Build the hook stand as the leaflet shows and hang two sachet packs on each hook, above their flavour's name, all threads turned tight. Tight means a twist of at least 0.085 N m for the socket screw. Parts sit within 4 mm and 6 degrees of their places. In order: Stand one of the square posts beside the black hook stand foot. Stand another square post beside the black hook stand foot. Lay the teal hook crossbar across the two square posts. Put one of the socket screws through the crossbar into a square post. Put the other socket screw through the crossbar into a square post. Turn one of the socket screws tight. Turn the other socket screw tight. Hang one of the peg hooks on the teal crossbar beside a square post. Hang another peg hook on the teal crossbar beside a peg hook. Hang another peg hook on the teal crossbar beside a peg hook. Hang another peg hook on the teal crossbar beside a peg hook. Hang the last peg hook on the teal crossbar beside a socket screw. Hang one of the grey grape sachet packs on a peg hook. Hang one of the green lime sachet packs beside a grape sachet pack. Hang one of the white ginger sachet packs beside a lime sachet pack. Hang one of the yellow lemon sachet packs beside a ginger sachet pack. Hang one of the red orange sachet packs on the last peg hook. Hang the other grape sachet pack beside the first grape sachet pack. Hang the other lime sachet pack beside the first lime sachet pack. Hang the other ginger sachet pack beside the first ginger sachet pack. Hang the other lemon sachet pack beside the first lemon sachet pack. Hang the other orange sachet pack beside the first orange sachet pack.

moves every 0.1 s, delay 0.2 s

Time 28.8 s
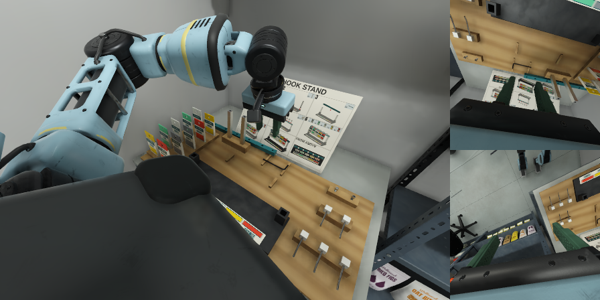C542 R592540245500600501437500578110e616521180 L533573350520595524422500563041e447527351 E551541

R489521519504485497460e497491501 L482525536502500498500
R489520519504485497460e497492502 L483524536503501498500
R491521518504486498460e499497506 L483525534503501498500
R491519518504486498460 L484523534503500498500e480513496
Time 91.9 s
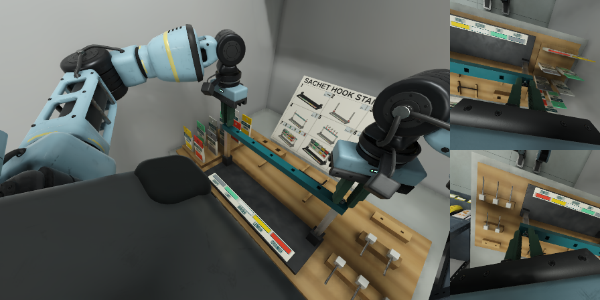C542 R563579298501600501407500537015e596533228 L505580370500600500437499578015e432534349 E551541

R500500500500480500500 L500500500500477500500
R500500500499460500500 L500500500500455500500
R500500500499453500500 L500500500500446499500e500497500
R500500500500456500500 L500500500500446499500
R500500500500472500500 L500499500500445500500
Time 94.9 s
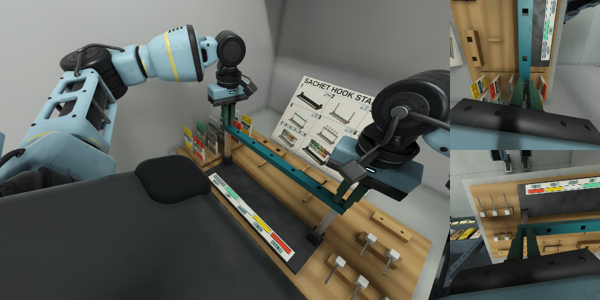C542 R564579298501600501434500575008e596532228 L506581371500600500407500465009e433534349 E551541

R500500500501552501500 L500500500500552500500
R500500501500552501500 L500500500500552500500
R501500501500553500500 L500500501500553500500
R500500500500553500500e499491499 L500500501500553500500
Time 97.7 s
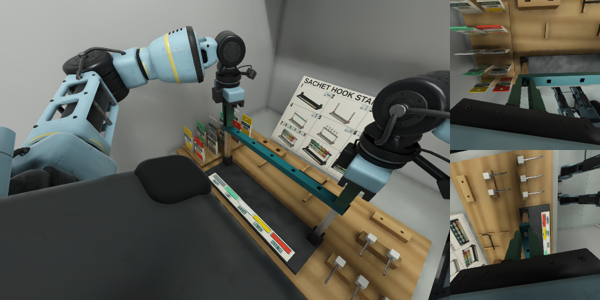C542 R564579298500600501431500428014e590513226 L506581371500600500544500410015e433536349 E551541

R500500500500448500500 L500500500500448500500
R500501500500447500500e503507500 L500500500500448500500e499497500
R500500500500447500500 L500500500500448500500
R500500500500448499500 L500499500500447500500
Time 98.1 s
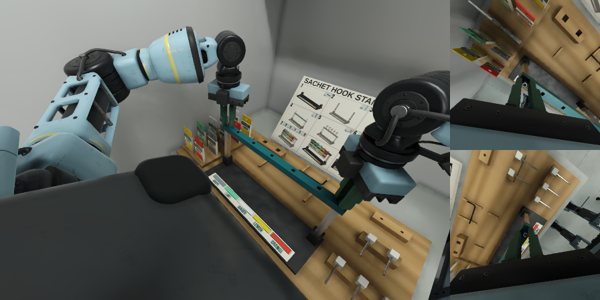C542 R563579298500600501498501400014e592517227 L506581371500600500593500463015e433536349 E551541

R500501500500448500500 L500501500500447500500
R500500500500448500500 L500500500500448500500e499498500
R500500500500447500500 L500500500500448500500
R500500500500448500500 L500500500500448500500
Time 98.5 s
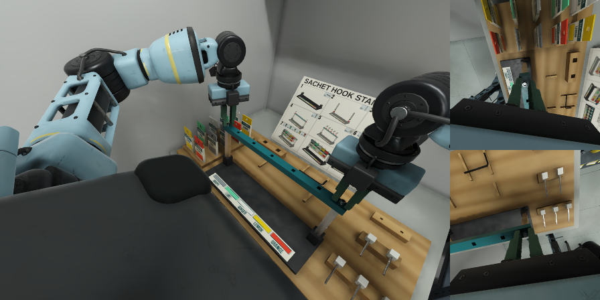C542 R564580298500600501569501428014e594521227 L506581371500600500592500540015e433536349 E551541

R500499500500448500500 L500500500500448500500
R500500500500447500500 L500500500500447500500e500497500
R500501500500448500500 L500500500500448500500
R500501500500448500500 L500500500500448500500
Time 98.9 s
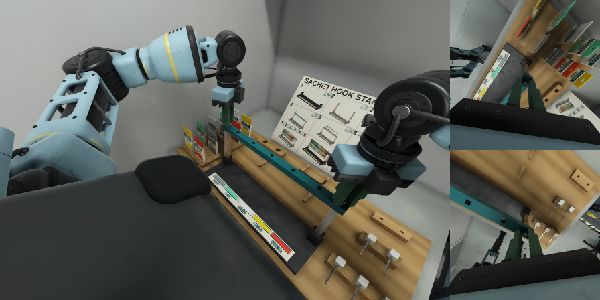C542 R564579298500600501600500498014e595524227 L506581371499600500537500593015e433535349 E551541

R500500500500448500500 L500500500500448500500
R500500500500448499500e500502501 L500500500500448499500e499498499
R500500500500448500500 L500500500500448499500
R499500500499448500500 L499500500500448500500
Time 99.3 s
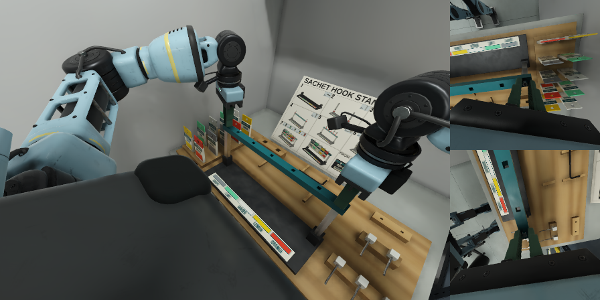C542 R564579298500600501572500569014e596528227 L506580371499600500461500592015e433535349 E551541

R500500500499448500500 L500500500500447500500
R500500500500448500500 L500500500500447500500e500497500
R500500500500448500500 L500500500500448500500
R500500500500447500500 L500500500500448499500
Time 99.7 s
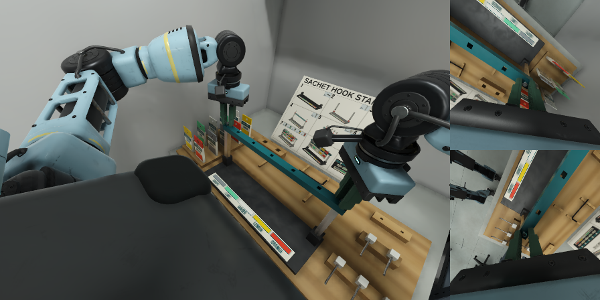C542 R564579298500600500503500600014e596530228 L506581371500600500407500537015e432535349 E551541

R500501500500447500500 L500501500500448499500
R500500500500448500500 L500500500500448500500e500498500
R500500500500448500500 L500500500499448500500
R500500500500448500500 L500499500500448500500
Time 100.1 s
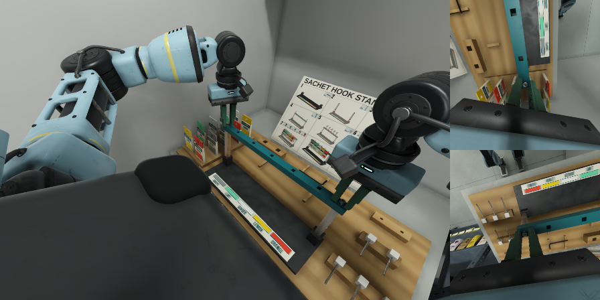C542 R564580298500600501431499572014e596532228 L506581371500600500408500461015e432535349 E551541

R500500500499448499500 L500500500500447500500
R500500500500447499500 L500500500500447500500e498497500
R500500501500451500500 L500500500500451500500
R500500500500469500500 L500500500500470500500
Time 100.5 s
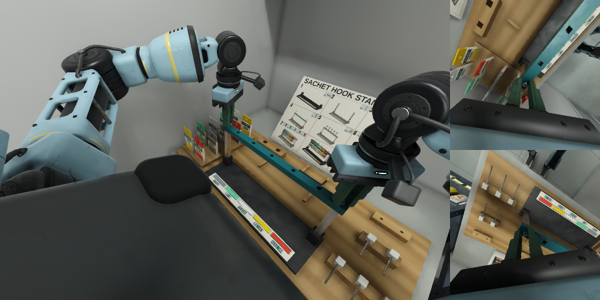C542 R564579298501600501400500503014e596534229 L506581371499600500463500407015e433534349 E551541

L500500500500489500500
hold
R500500500500500500485 L500500500500500500485
hold
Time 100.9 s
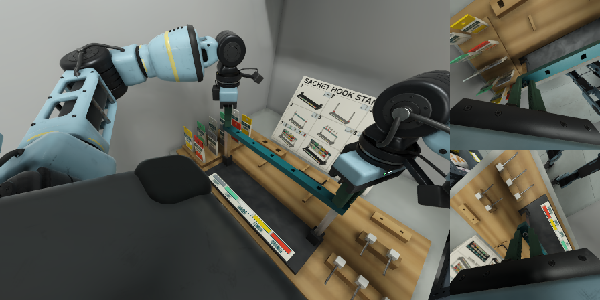C542 R564579298500600501406501466014e596535229 L506581371499600500499500400015e433534349 E551541

hold
hold
hold
hold
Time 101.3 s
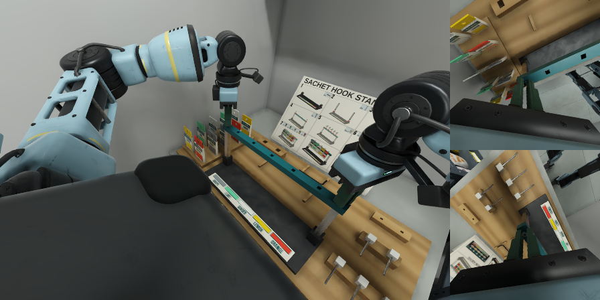C542 R564579298500600501406501466009e596535229 L506581371499600500499500400009e433534349 E551541

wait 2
R500500500500522500500 L500500500500522500500
R500500500500544500500 L500500500500544500500
R500500500500552500500e499493500 L500500500500552500500e499499500
R500500500500552500500 L500500500500552500500
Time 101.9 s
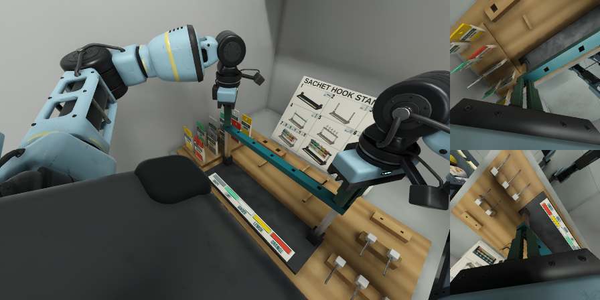C542 R564579298500600501401501488008e596535229 L506581371499600500477500403009e433534349 E551541

R500500500500552500500 L500500500500552500500
R500500500501552500500 L500500500500552500500
R500500500501552500500 L500500500500552500500
R500500500501552500500 L500500500500552500500e499498500
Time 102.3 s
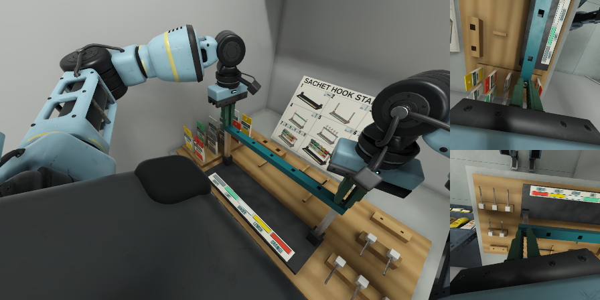C542 R564579298501600500421500561008e596532228 L506580371500600500415500447009e432534349 E551541

R500500501500552501500 L500500500500552500500
R500500501500552501500 L500500500500552500500
R500500500501552500500 L500500500500552501500
R500500500501553500500 L500500500500553501500
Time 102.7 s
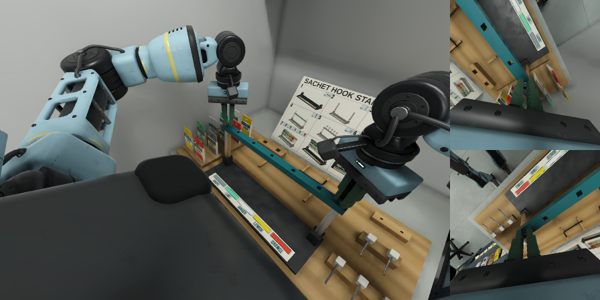C542 R564580298500600500487500599008e596531228 L506581371500600500402500522009e432534349 E551541

R500500500501552500500 L500500500500552500500e499498500
R500500500500552500500e498491500 L500500500500552500500
R500500500500552500500 L500500500500552500500
R500500500501553500500 L500500500500553500500
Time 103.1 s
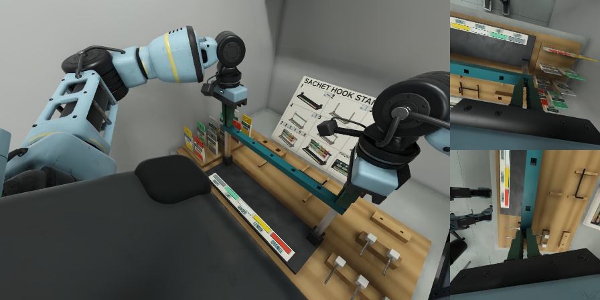C542 R564580298500600501561500579008e596529228 L506581371500600500446500584009e433535349 E551541

R500500500501553500500 L500500500501553500500
R500500500500552500500 L500500500501552500500e499499500
R500500501500552500500 L500500501500552500500
R501500501500553500500 L500500501500553500500
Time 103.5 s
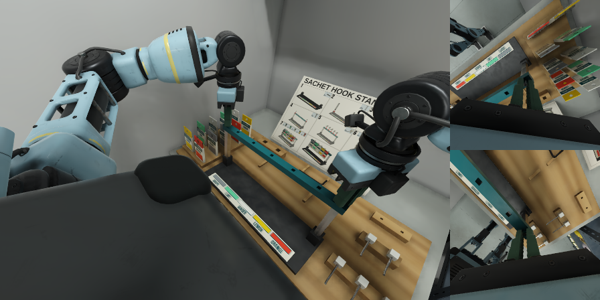C542 R563579298500600501599500513008e595526227 L506581371500600500522500597009e432536349 E551541

R501500500500552500500 L500500500501552500500
R500500500500552500500 L500500500501552500500e499499500
R500500500500552499500 L500500500500552500500
R500500500500553500500e496487498 L500500500500553500500
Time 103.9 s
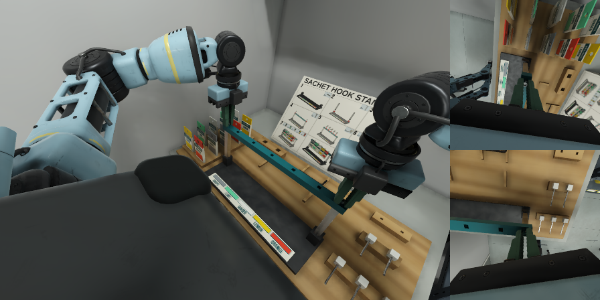C542 R564579298500600501580501439008e594523227 L506581371500600500584500554009e433536349 E551541

R500500500501552500500 L500500501501552500500
R500500500501552500500 L500500500501552500500
R500500500500552500500 L500500500500552500500e500498500
R501500501500552500500 L500500500500552500500
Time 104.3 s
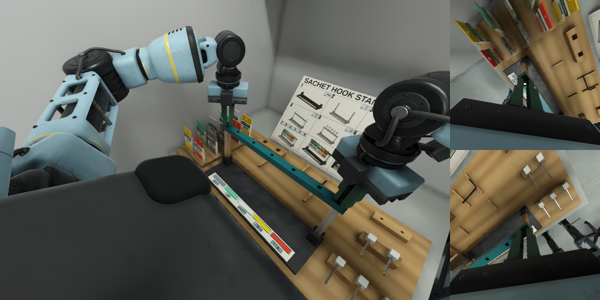C542 R563579298500600501513501401008e593518227 L506581371500600500598500478009e433536349 E551541

R501500501500552500500 L500500500500552500500
R500500500501549500510 L500500500500549500510
R500500500501531500507 L500500500500531500507
hold
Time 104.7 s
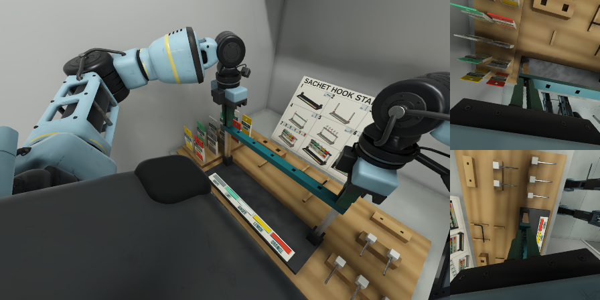C542 R564580298500600501440500420009e591514227 L506581371500600500554500416009e433536349 E551541

hold
R500499500500496500500 L500500500500496500500
R500500500500478500500 L500500500500478500500
R500500500500459500500 L500500500500459500500e500497500
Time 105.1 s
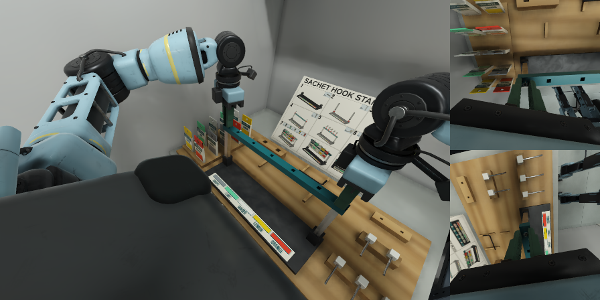C542 R564580298500600501427501432015e590513226 L506581371500600500539500408016e433537349 E551541

R500500500499450500500 L500501500500450500500
R500500500500448499500 L501500500500448500500
R500500500500447500500 L500500500500448500500
R500500500500447500500 L500500500500447500500e500497500
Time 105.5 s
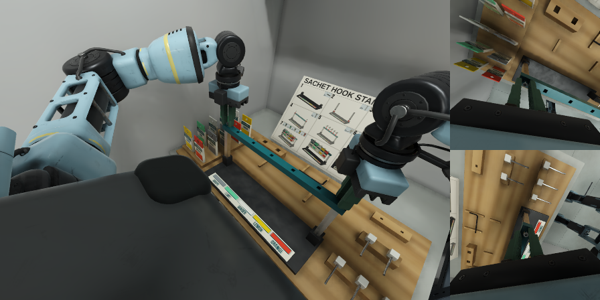C542 R563579298500600501478501402015e592516227 L506581371500600500584500446016e432536349 E551541

R500501500500448500500 L500500500500447500500
R499500500500448500500 L500499500500448500500
R500500500500448499500 L500500500500448500500
R500500500500448499500 L500500500500448500500e500498500
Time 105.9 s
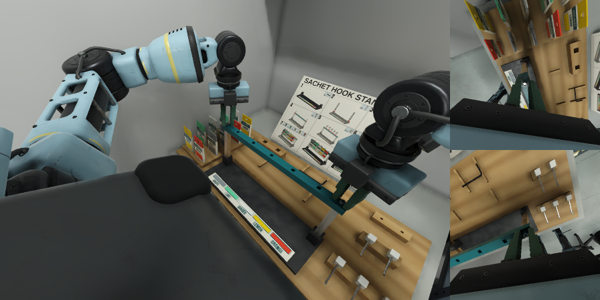C542 R563579298500600501554501416015e594520227 L506581371500600500598500522016e433535349 E551541

R500501499499448500500 L500500500500448500500
R500500500500448500500 L500500500500448499500
R500500500500448500500 L500501500500448500500
R500500500500447500500 L500500500500447500500e500497500
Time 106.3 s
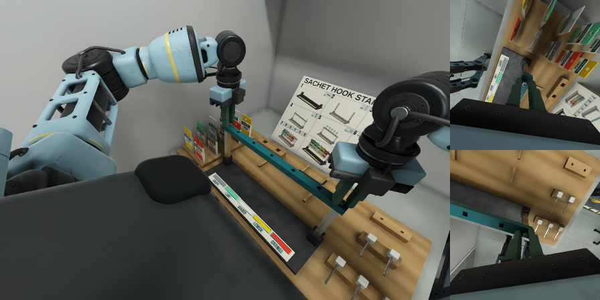C542 R564579298500600501597500478015e595524227 L506581371500600500555500584016e433535349 E551541

R500500500500448500500 L500499500500448500500
R500500500500448500500 L500499500500448500500
R500501500499448500500e500503501 L500501500500448500500
R500500501499447500500 L500500500500447499500e500498500
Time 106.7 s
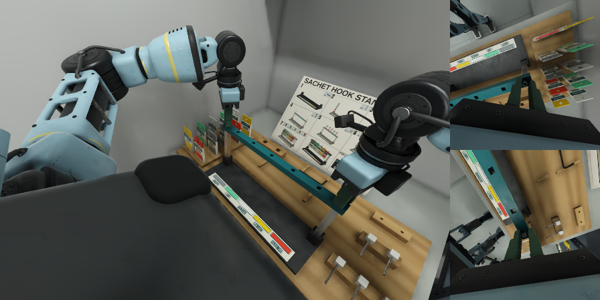C542 R564580298500600501585499553015e596527227 L506581371500600500479500598016e433535349 E551541

R500500500500447500500 L500500500500447499500
R499499500500448500500 L500499500500448500500
R500501500500448500500 L500501500500448500500
R500500500500448500500 L500500500500448500500e500497500
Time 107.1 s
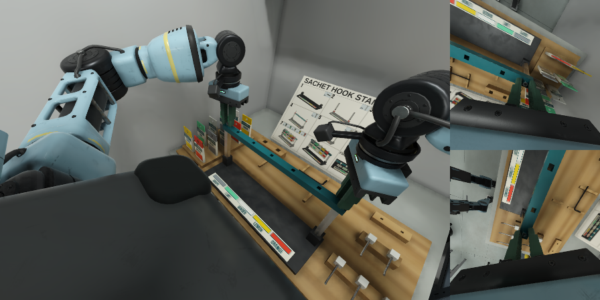C542 R564579298500600501522499598015e596529228 L506581371500600500416500554016e432535349 E551541

R500500500500448500500 L500500500500448500500
R500500500500447500500 L500499500500447499500
R500501500500448500500 L500501500500448499500
R500500500500448499500 L500500500500448500500e500498500
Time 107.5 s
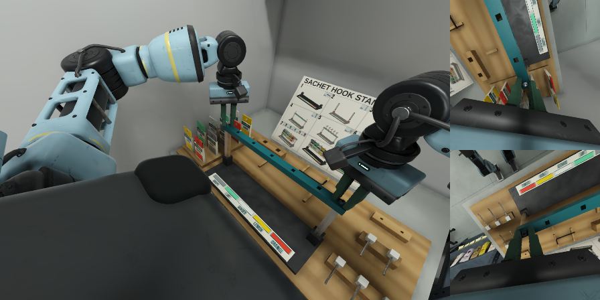C542 R564580298500600501447499585015e596532228 L506581371499600500402499480016e433534349 E551541

R500500500500448499500 L500500500500448500500
R500500500499447500500 L500500500500447500500
R500500500499447500500 L500501500500447500500e499498500
R500500500500451500500 L500500500500451499500
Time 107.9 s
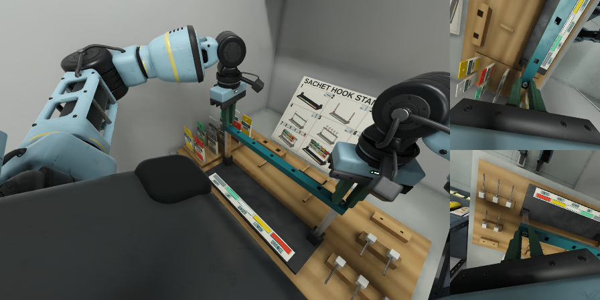C542 R564580298500600501403500523015e596534228 L506581371500600500445500416016e433534349 E551541

R500500500500469500500 L500499500500470499500
R500500500 L500500500500490500500
hold
R500500500500500500485 L500500500500500500485
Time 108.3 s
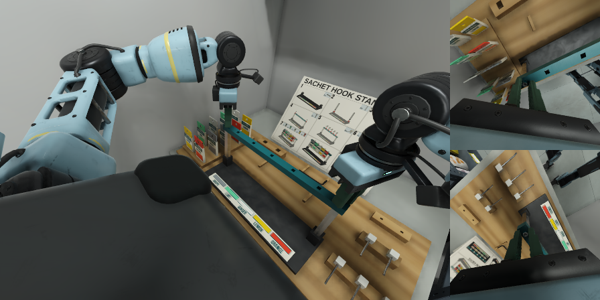C542 R564580298500600501406500466015e596535229 L506581371500600500498500400016e432534349 E551541

hold
hold
L500500500
hold
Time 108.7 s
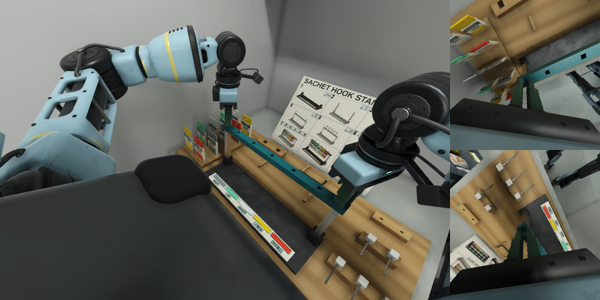C542 R564580298500600501406500466009e596535229 L506581371500600500499500400009e433534349 E551541

hold
R500500500500522500500 L500500500500522500500
R500500500500544500500 L500500500500543500500
R500500500500552500500 L500500500500552500500e501499501
R500500500500552500500 L500500500500552501500
R500500500500552500500e499493500 L500500500500552500500
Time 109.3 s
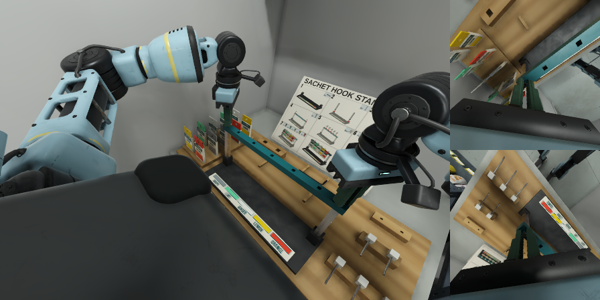C542 R564580298500600501400500498008e596535229 L506581371500600500468500405009e432534349 E551541

R500500500501552500500 L500500500500552500500
R499500500501552500500 L500500500500552500500
R500500500500553500500 L500500500500553501500e499499500
R500500500500552500500 L500500500500552500500
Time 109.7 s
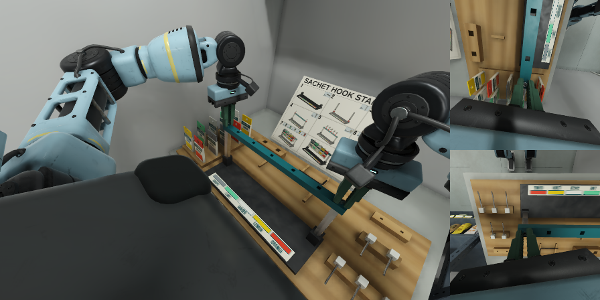C542 R564580298500600500427500568009e596532228 L506581371500600500411500455009e432534349 E551541

R500500500501552500500 L500500500500552500500
R500500500501552500500 L500500500500552500500
R500500501501553500500 L500500500500553500500e499499500
R500500501501553500500 L500500501501553500500
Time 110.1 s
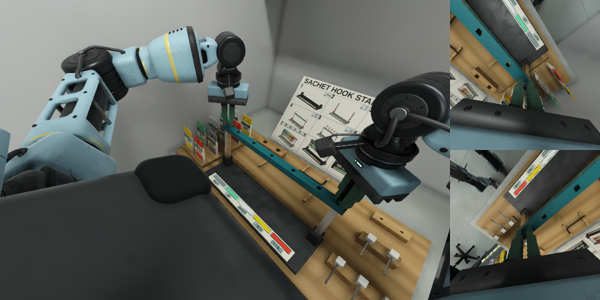C542 R564580298500600500497500600009e596531228 L506581371500600500405500531009e433535349 E551541

R500500500501552500500 L500500501501552500500
R500500500500552500500 L500500500500552501500
R500500500500553500500e498491499 L500500500500553501500e500499501
R500500501501553500500 L500500500500553500500
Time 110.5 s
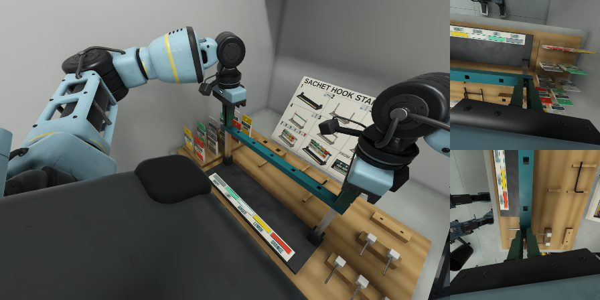C542 R564580298500600501568499573008e596529228 L506581371500600500455500589009e433535349 E551541

R500500500501552500500 L500500500500552500500
R501500500500552500500 L500500500501552500500
R501500500500552500500 L500500500501552500500e499499500
R500500500500552500500 L500500500500552500500
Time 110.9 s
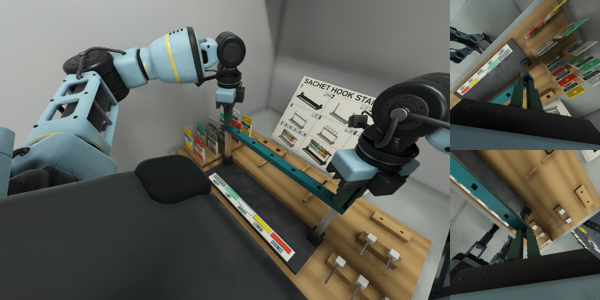C542 R564580298500600501600500503008e595526227 L506581371500600499532501595009e433536349 E551541

R500500500500552500500 L500500500500552500500
R500500501500553500500 L500500500500552500500
R500500500500553500500 L500500500500552500500e500498500
R500500500501552500500 L500500500500553500500
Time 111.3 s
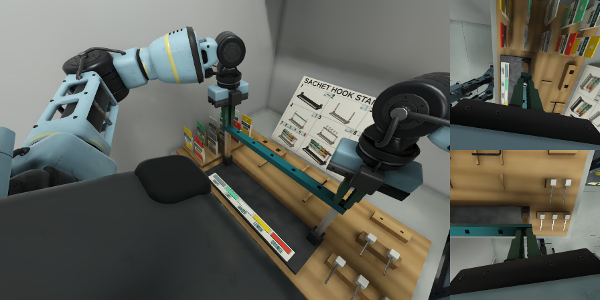C542 R564580298500600501573501432008e594523227 L506581371500600500589500545009e433536349 E551541

R500500500501552500500e496488499 L500500500500553500500
R501500500500552500500 L500500500500552500500
R501500500500552500500 L500500500500552500500
R500500500500553500500 L500500500500553500500e499499500
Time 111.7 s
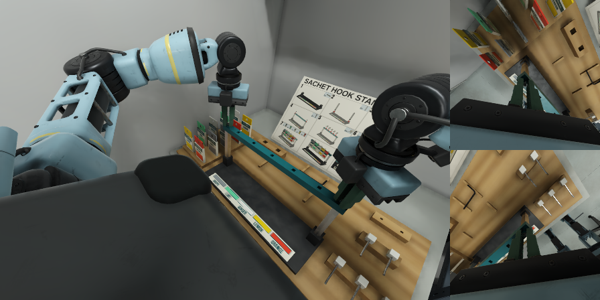C542 R564580298500600501494501400008e592518227 L506581371500600500591500460009e433536349 E551541

R500500500500549500510 L500500500500549500510
R501500500500531500506 L500500500500531500506
hold
hold
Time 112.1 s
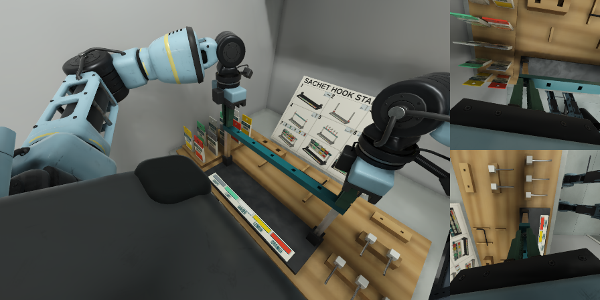C542 R563580298500600500433500426008e591514227 L506581371500600500547500412017e433536349 E551541

R500500500500496500500 L500500500500496500500
R499500500500478500500 L500500500500478500500
R499500500500459500500 L500500500500459500500
R500500500500450500500 L500500500500450500500e500497500
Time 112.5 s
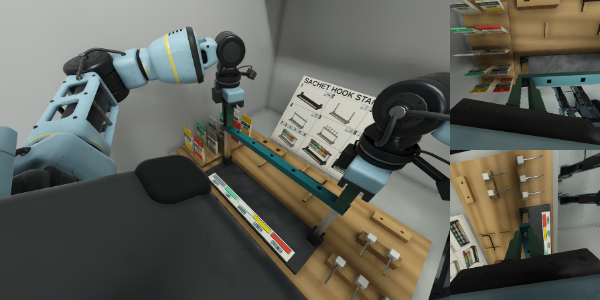C542 R564580298500600500428500431014e591514226 L506581371500600500540500408015e433536349 E551541

R500500500500447500500 L500500500500448500500
R500500500500447500500 L500500500500447500500
R500500500500448500500 L500500500500447500500
R500500501500448500500e502506500 L500500500500448500500
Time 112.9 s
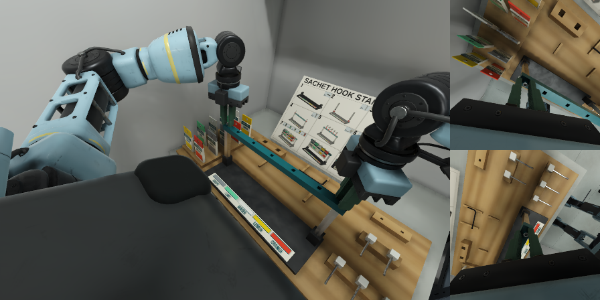C542 R563580298500600501488501401014e593518227 L506581371500600500589500454015e432535349 E551541

R500500500500448500500 L500500500500448500500
R499500500500448500500 L500500500500448500500
R500501500500448500500 L500501500500448500500e500498500
R500500500500447500500 L500500500500448500500
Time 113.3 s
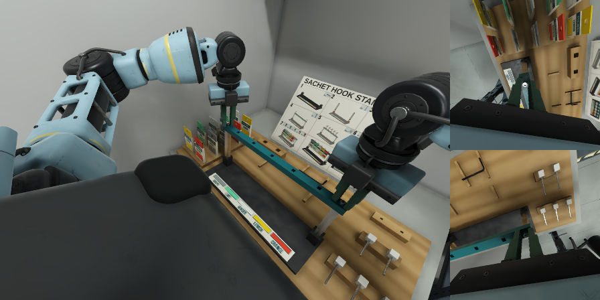C542 R564580299500600501562501421014e594522227 L506581371500600500595500531015e433536349 E551541

R500500500500447500500 L500499500500447500500
R500501500500448500500 L500500500500448500500
R500500500500448500500 L500500500500448500500e500497500
R500500500500448500500 L500500500500447500500
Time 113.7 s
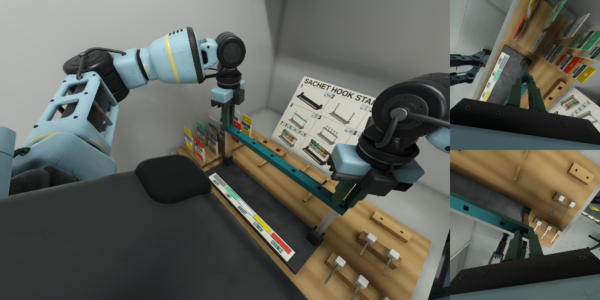C542 R564580298500600500599500488014e595526228 L506581371500600500546500589015e433536349 E551541

R500500500500448500500 L500500500500447500500
R500500500500448500500 L500501500500448500500
R500500500500447500500 L500500500500448499500e499498500
R500500500500447500500 L500500500500448499500
